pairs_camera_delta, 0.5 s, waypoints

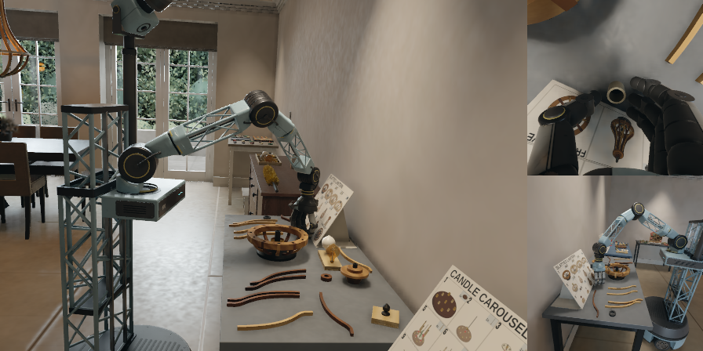R 195 267 1973, -5 98 19, -51 -19 84, 46, tips 0 -36 176, 30 33 178, 0 33 178, -30 33 178. Base. Camera 674, 5 -98 -20

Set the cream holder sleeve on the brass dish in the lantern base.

position x=+0 y=+3 z=+1 rotation rx=+0.0 ry=+0.0 rz=-0.1 grip=-9 thumb thumb_x=+0 thumb_y=+5 thumb_z=+0 index index_x=+0 index_y=-5 index_z=+0 middle middle_x=+0 middle_y=-5 middle_z=+0 ring ring_x=+0 ring_y=-5 ring_z=+0 | base forward=+0 left=+0 turn_left=+0.0
